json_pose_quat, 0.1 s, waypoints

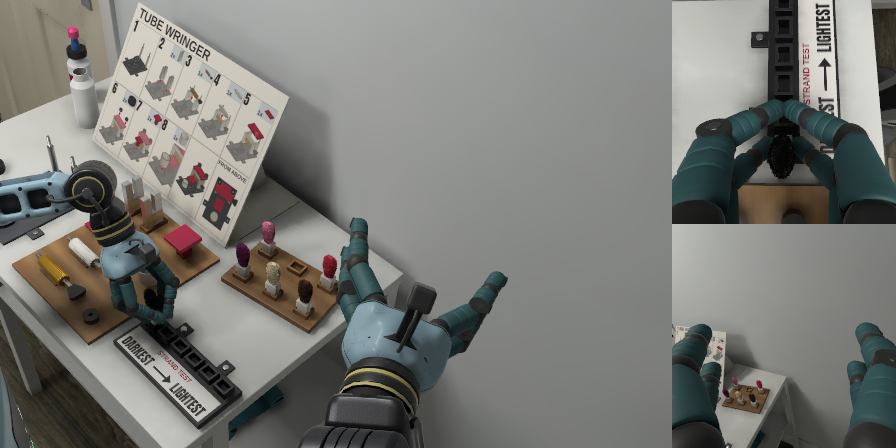R 471 -168 491, 78 62 -7, 61 -78 -13, 112, tips 19 -66 131, 19 66 131, -19 66 131, -19 -66 131. L 361 246 61, 14 -54 -83, -98 -21 -3, 0, tips 19 6 131, 19 -7 130, -19 -14 132, -19 14 132. Base. Camera 123 -477 980, 45 56 -69, 83 -56 8
{"right": {"position": [0.471, -0.168, 0.491], "rotation": [0.268, -0.706, -0.195, -0.626], "gripper": 0.112, "thumb": [0.019, -0.066, 0.131], "index": [0.019, 0.066, 0.131], "middle": [-0.019, 0.066, 0.131], "ring": [-0.019, -0.066, 0.131]}, "left": {"position": [0.361, 0.246, 0.061], "rotation": [0.172, 0.742, -0.603, 0.236], "gripper": 0.000, "thumb": [0.019, 0.006, 0.131], "index": [0.019, -0.007, 0.130], "middle": [-0.019, -0.014, 0.132], "ring": [-0.019, 0.014, 0.132]}, "base": [0.000, 0.000, 0.000]}

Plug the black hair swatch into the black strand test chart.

{"right": {"position": [0.472, -0.168, 0.492], "rotation": [0.267, -0.705, -0.195, -0.627]}, "left": {"position": [0.361, 0.246, 0.055], "rotation": [0.174, 0.743, -0.601, 0.237], "thumb": [0.019, 0.003, 0.129], "index": [0.019, -0.004, 0.129], "middle": [-0.019, -0.007, 0.129], "ring": [-0.019, 0.006, 0.129]}, "base": [0.000, 0.000, -0.001]}
